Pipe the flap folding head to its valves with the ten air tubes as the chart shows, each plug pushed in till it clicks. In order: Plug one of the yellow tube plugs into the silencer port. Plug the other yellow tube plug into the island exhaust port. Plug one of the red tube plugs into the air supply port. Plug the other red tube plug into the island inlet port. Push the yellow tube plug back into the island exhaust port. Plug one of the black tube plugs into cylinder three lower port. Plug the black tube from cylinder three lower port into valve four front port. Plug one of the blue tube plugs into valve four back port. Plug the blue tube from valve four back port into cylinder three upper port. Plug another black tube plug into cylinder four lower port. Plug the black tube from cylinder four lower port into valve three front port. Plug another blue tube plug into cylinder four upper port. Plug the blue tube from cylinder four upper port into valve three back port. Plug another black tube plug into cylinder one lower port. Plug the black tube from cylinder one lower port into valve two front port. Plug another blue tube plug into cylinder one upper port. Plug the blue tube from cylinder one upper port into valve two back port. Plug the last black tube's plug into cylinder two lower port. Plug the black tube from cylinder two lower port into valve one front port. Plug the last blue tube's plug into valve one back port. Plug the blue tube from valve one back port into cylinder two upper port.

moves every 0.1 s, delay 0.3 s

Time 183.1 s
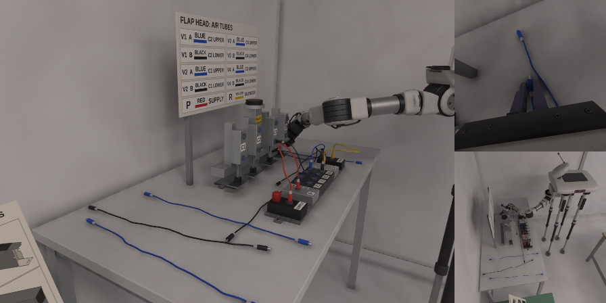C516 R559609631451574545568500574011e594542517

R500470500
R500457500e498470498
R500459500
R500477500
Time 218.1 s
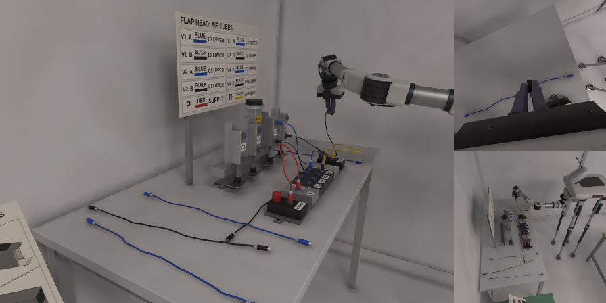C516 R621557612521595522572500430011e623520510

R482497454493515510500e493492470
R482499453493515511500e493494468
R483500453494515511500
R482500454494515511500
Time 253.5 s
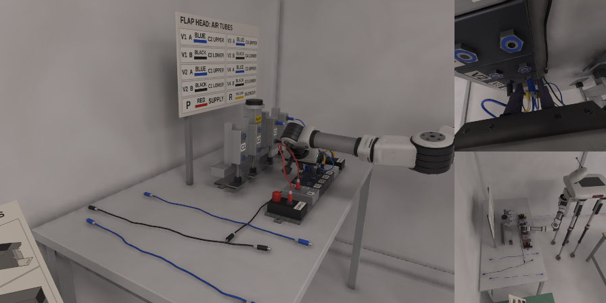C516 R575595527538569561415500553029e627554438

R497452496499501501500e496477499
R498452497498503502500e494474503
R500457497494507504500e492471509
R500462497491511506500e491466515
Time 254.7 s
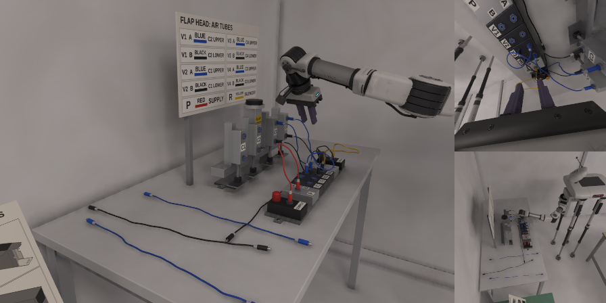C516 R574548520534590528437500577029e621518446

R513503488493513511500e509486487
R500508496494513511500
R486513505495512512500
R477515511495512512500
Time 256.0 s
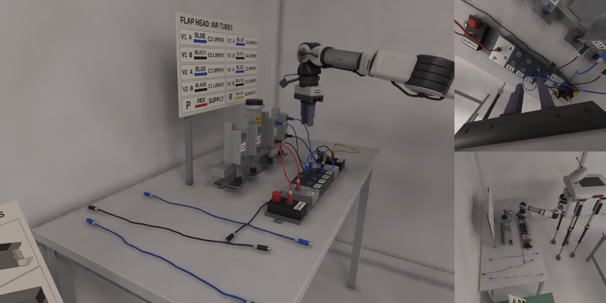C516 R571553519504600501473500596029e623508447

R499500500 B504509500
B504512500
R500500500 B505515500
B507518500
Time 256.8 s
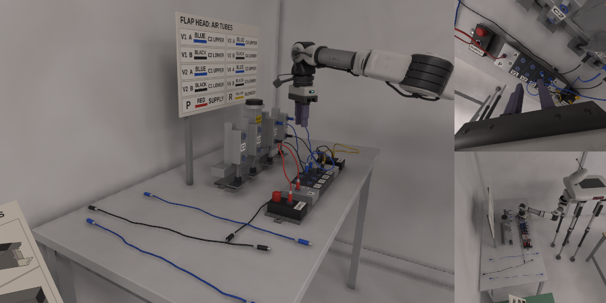C516 R564553513504600501472500596029e617508443

B511530501
B512532501
B513535500
B514537500
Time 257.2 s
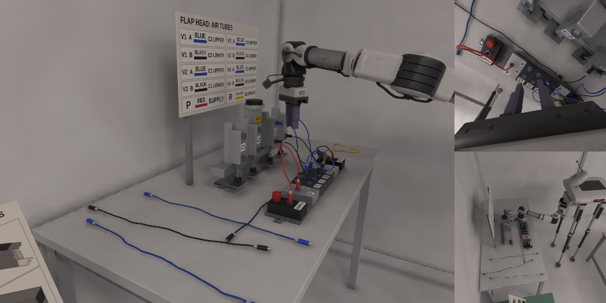C516 R552553504504600501472500596029e605508433

B515538501
B515539501
B515541501
B516543501
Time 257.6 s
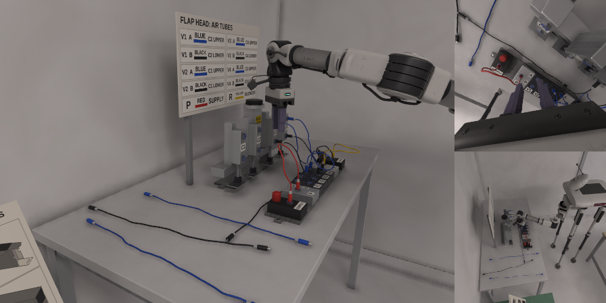C516 R539553494504600501472500596029e592508423

B517544501
B517544500
B517544500
B517545501
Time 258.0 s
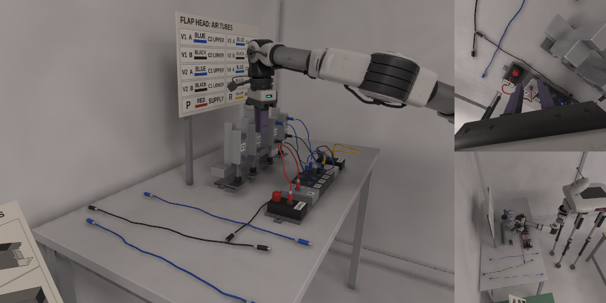C516 R523553481504600501472500596029e577508410

B517546501
B517546501
B517546501
B517545501
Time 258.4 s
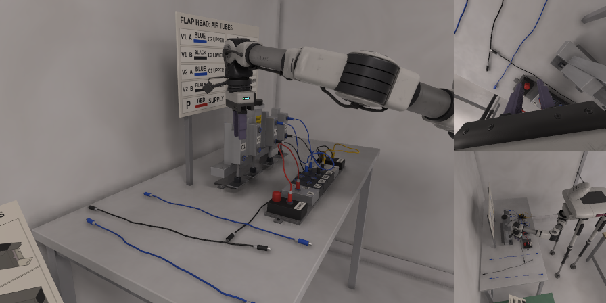C516 R507553468504600501472500596029e560508397

B517545500
B517544500
B516543501
B516542501
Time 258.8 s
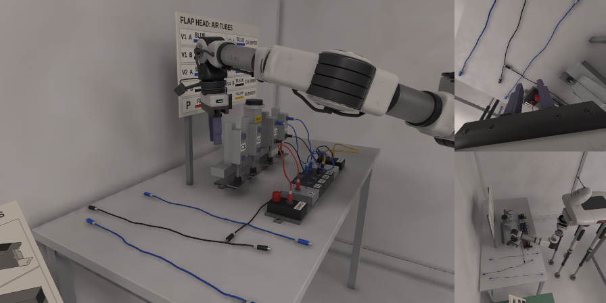C516 R492553456504600501471500596029e548508387

B516541501
B515540500
B514538500
B513536501
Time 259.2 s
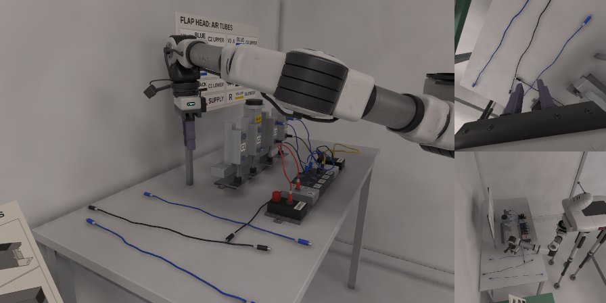C516 R477553443504600501471500596029e532508374

B513534501
B512532501
B511529500
B510527500
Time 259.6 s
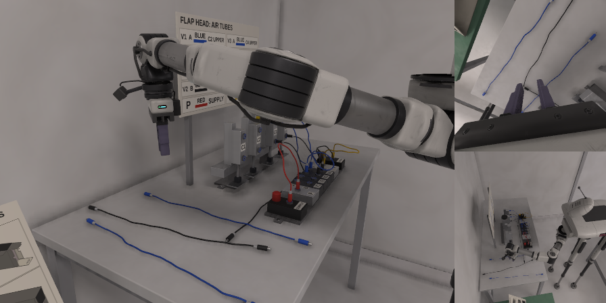C516 R463553432504600501471500596029e518508362

B510525500
B509522501
B507520501
B506517500
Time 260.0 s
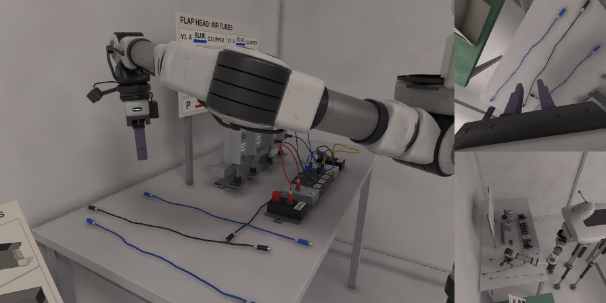C516 R452553422504600501471500596029e505508352

B505514500
B504511500
B503508500
B502505500
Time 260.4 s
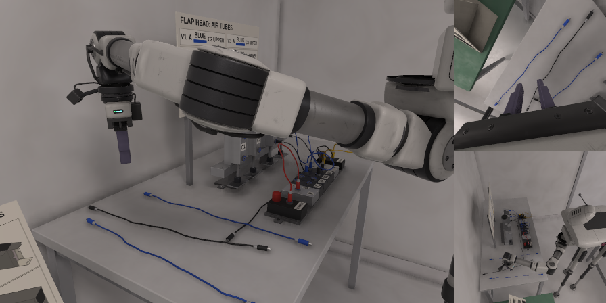C516 R445553417504600501471500596029e499508347

hold
hold
hold
R503506520499504503500
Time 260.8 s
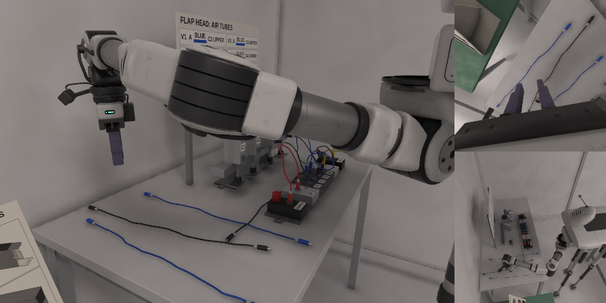C516 R443553415504600501471500596029e497508345

R503513538498508507500
R494518540498511510500
R482520532498513512500
R476521527498513514500
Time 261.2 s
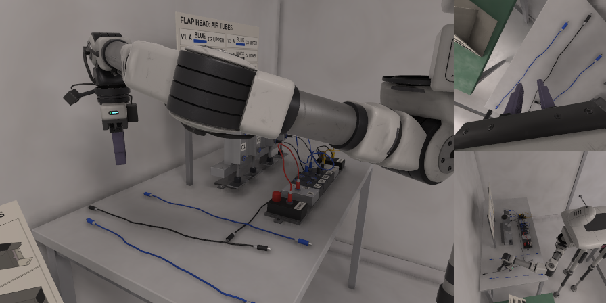C516 R444555421501600500475500597029e497508347

R475521527499513514500
R476521528500513514500
R476522529501513514500
R476521529501513514500
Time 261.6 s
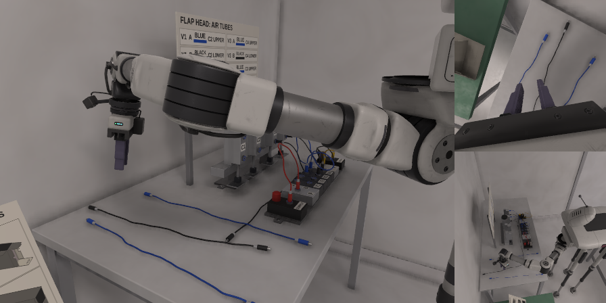C516 R435565436480598499495500600029e492511359

R475521529502513514500
R476521529502513514500
R476521529503513514500
R476520530504513514500
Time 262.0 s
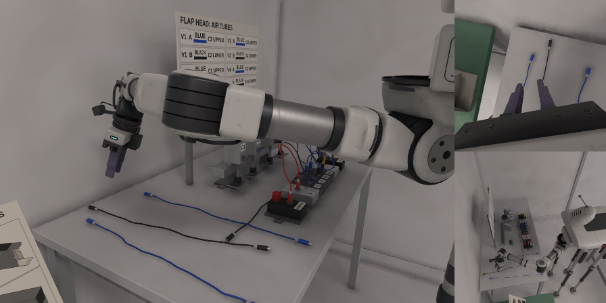C516 R425574449462592505515500599029e490517366

R477520530505513513500
R478520528505513513500
R480521525505512512500
R483525519504508508500
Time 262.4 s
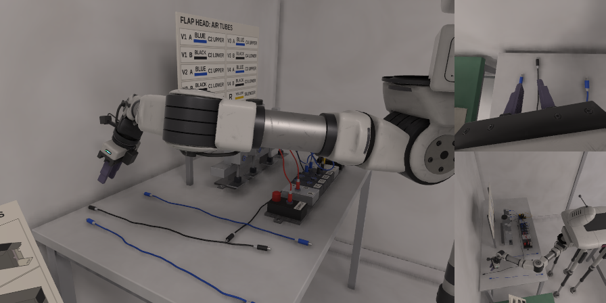C516 R415582462447583519533500594029e489524372

R486529513502504504500
R490527507501501502500
R494521503
R497512500
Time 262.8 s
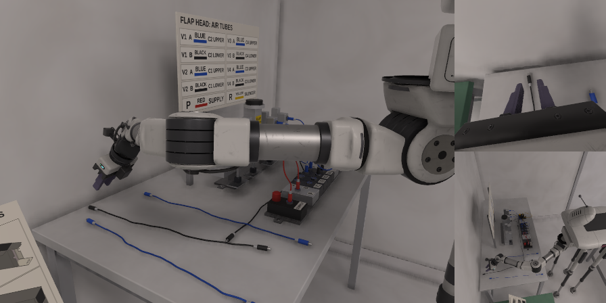C516 R408593471441575529545500589029e488533377

hold
hold
R500500500
hold
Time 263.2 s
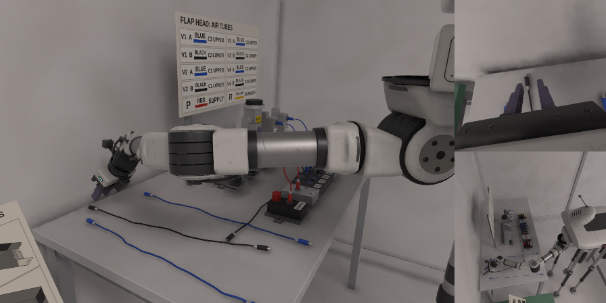C516 R406599472440574530545500589029e489537379

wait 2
R491507500500500500490
R484514500
R485519501
R490519501
R495516500
R498511499
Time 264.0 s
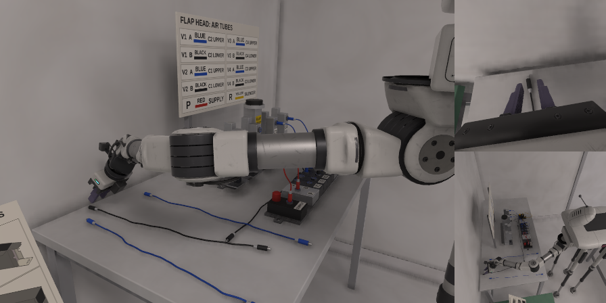C516 R401603472440574530545500589029e489541383

R500507500
hold
hold
R500501500500500500481
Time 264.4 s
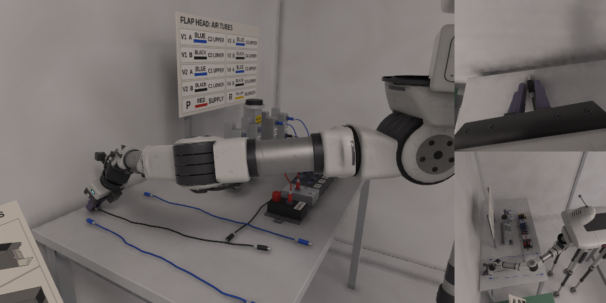C516 R400609472440574530545500589019e490544386

hold
hold
hold
hold
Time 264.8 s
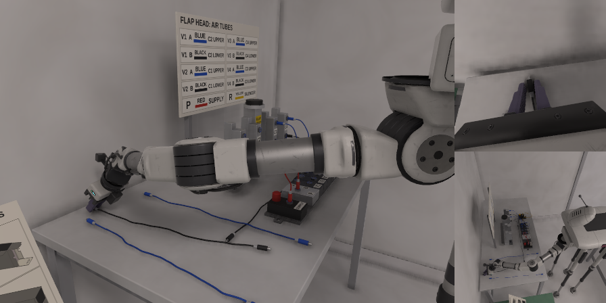C516 R400609472440574530545500590018e490544385

hold
R500495501
R500484501
R500469500
R500456500
R499459500
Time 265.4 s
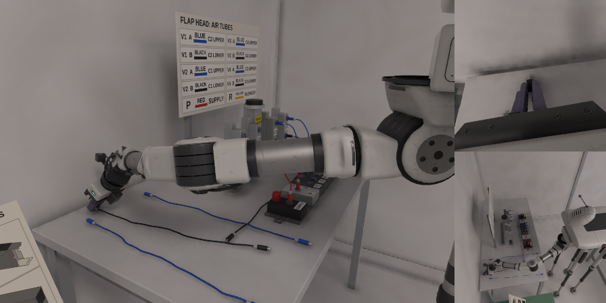C516 R400607472440574530545500589010e489543385

R500479500
hold
hold
hold
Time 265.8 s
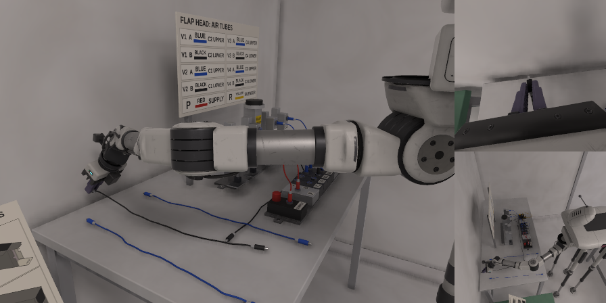C516 R400592472440574530545500589010e489535383

hold
hold
hold
R512494498
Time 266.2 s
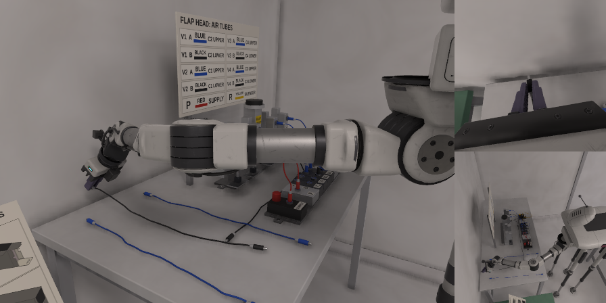C516 R400592472440574530545500589010e489535383

R525486496
R536479494
R543476494500501499500
R547475494
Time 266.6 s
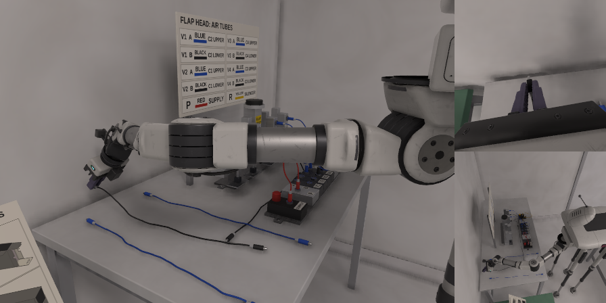C516 R405589471440574530545500589010e488532378

R548474493e504475475
R548474493e505475479
R548475493e506476481
R547475493500501499500
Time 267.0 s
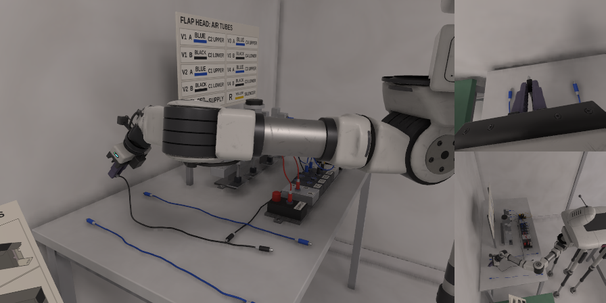C516 R422580469440574531546500589010e489526368

R547474493
R548474493
R548474493
R547474493499501500500
